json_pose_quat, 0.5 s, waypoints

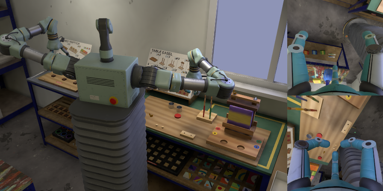R 353 -386 282, 0 -1 -100, -94 34 -1, 30, tips 0 -23 133, 20 12 133, -19 11 132. L 243 460 441, 0 0 -100, 48 -88 0, 142, tips 0 82 147, 71 -41 147, -71 -41 147. Base. Camera -1136 -600 1131, 81 29 -50, 32 -95 -3
{"right": {"position": [0.353, -0.386, 0.282], "rotation": [0.001, 0.575, -0.818, 0.004], "gripper": 0.030, "thumb": [0.000, -0.023, 0.133], "index": [0.020, 0.012, 0.133], "middle": [-0.019, 0.011, 0.132]}, "left": {"position": [0.243, 0.460, 0.441], "rotation": [0.002, 0.969, 0.246, -0.001], "gripper": 0.142, "thumb": [0.000, 0.082, 0.147], "index": [0.071, -0.041, 0.147], "middle": [-0.071, -0.041, 0.147]}, "base": [0.000, 0.000, 0.000]}

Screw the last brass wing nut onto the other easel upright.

{"right": {"position": [0.366, -0.275, 0.208], "rotation": [-0.002, 0.807, -0.590, 0.004], "index": [0.020, 0.012, 0.132], "middle": [-0.019, 0.012, 0.132]}}
